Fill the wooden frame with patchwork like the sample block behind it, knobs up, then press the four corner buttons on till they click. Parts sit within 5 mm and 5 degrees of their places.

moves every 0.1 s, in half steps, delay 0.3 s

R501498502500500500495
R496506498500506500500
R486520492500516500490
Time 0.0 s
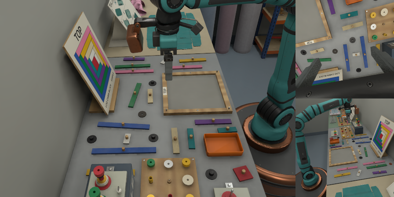C542 R506617412500600500497500400110

R473540486500530500500
R462554481500540500486
R455564476500548500500
R451568474500550500485
R451570474500552500500
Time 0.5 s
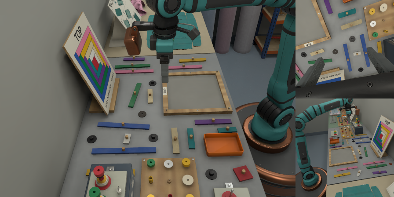C542 R503621411500600500488500401084

R451570474498552501486
R451570474499552503500
R451570474499552503485
R451570474500552500500
R449570475500552500493
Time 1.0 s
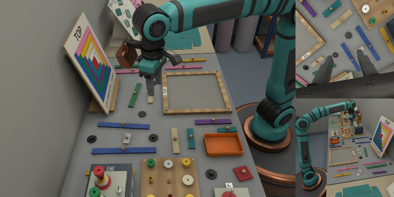C542 R493635406500600500455500411052

R449570475500552500500
R449570475500552500500
R451568474500552500500
R451570474500552500500
R451568474500552500500
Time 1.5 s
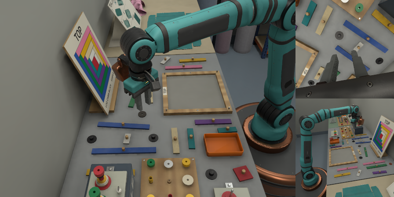C542 R483649400500600500427500432030

R451570474500552500500
R449570475499552503500
R449570475499552503500
R449570475501552502500
R451570474500552500500
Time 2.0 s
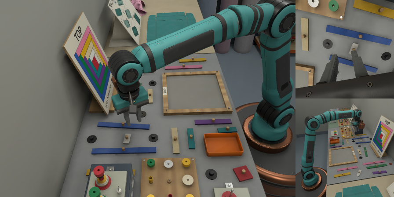C542 R473663395501600500408501462030

R456576478500544500500
R466580483498534501500
R480570491498522501500
R491544496
hold
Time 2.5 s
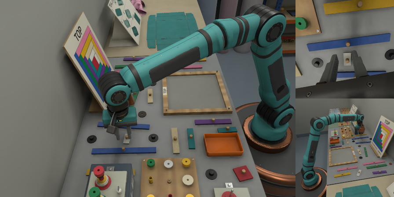C542 R464676390500600500400500492030

hold
hold
hold
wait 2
R504494502
hold
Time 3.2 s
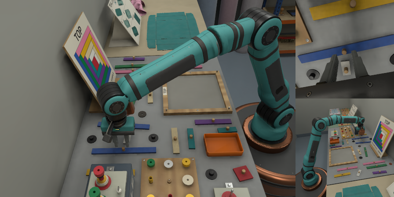C542 R461685389500600500400500502030

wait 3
R503510501
R503524501
R503534501
R502534499
R501524502
